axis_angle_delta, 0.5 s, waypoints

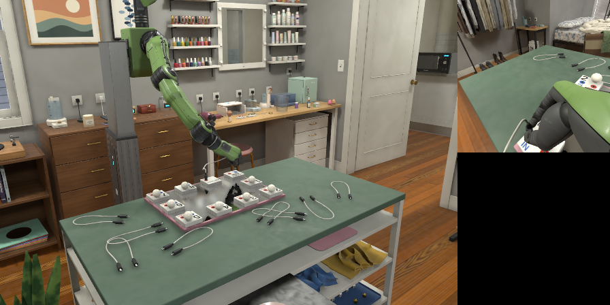R 212 -663 913, 42 40 -81, 59 -80 -9, 1, tips 15 35 124, 16 58 125, 7 44 65, -10 42 58. Base. Camera -532 -1949 1415, 46 84 -29, 87 -49 -2

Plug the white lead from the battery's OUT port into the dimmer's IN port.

position: 0.0 0.1 -1.2; rotation: -0.05 -0.03 -1.00 3.0; gripper: 0.0; thumb: 0.0 0.5 -0.1; index: 0.1 -0.5 -0.1; middle: 0.0 0.0 0.0; ring: 0.0 0.0 0.0
base: 0.0 0.0 0.0
